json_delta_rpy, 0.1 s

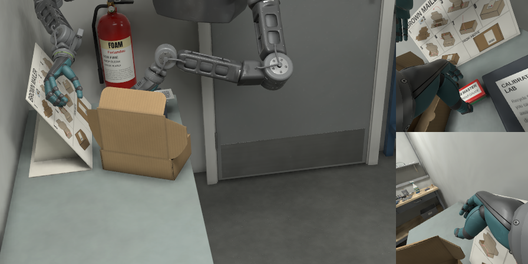R 708 -64 1063, 31 72 -62, 95 -31 11, 38, tips 15 20 124, 21 73 126, 4 73 126, -13 74 121. L 475 4 891, 0 0 -100, -72 69 0, 75, tips 15 -2 124, 21 -92 126, 4 -92 125, -13 -92 122. Base. Camera 2001 1033 1897, -76 -41 -51, -44 90 -5

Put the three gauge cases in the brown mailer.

{"left": {"position": {"x": -0.5, "y": 0.3, "z": -12.5}}}
